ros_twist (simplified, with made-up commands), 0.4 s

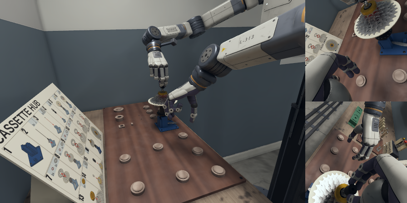R 540 14 1045, 0 1 -100, -33 94 1, 13, tips 14 31 125, 24 60 125, 6 58 125, -10 40 66, -22 39 59. L 462 177 963, 0 0 -100, -91 42 0, 61, tips 15 -8 124, 24 -85 125, 6 -85 125, -10 -40 66, -21 -39 60. Base. Camera 488 693 1210, 13 -93 -34, -99 -13 -5

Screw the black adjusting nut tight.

right_twist: {linear: {x: 0.000, y: 0.000, z: 0.000}, angular: {x: 0.00, y: 0.00, z: -1.53}}
right_gripper: {position: 0.000}
right_thumb: {thumb_x: 0.000, thumb_y: 0.003, thumb_z: 0.000}
right_index: {index_x: 0.000, index_y: 0.000, index_z: 0.000}
right_middle: {middle_x: 0.000, middle_y: -0.003, middle_z: -0.001}
right_ring: {ring_x: 0.000, ring_y: -0.002, ring_z: -0.012}
right_little: {little_x: 0.001, little_y: 0.000, little_z: -0.008}
left_twist: {linear: {x: 0.000, y: 0.000, z: 0.000}, angular: {x: 0.00, y: 0.00, z: 0.00}}
left_gripper: {position: 0.062}
left_thumb: {thumb_x: 0.000, thumb_y: 0.000, thumb_z: 0.000}
left_index: {index_x: 0.000, index_y: 0.000, index_z: 0.000}
left_middle: {middle_x: 0.000, middle_y: 0.000, middle_z: 0.000}
left_ring: {ring_x: 0.000, ring_y: 0.000, ring_z: 0.000}
left_little: {little_x: 0.000, little_y: 0.000, little_z: 0.000}
cmd_vel: {linear: {x: 0.000, y: 0.000}, angular: {z: 0.000}}
